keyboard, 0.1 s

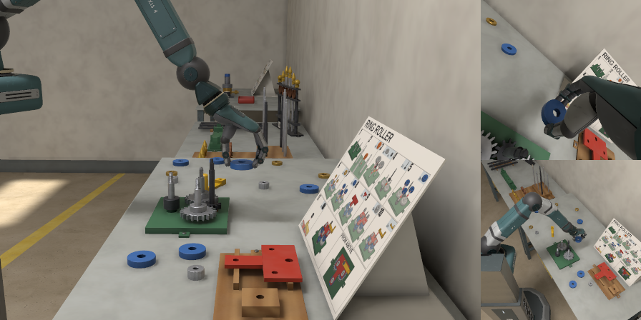R 9 287 1193, 1 100 0, 100 -1 -6, 49, tips 15 11 124, 24 75 126, 6 75 125. Base. Camera 437, 0 23 97, 100 -1 0

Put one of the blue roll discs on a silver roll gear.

> a16 r12 w12 q1 x14
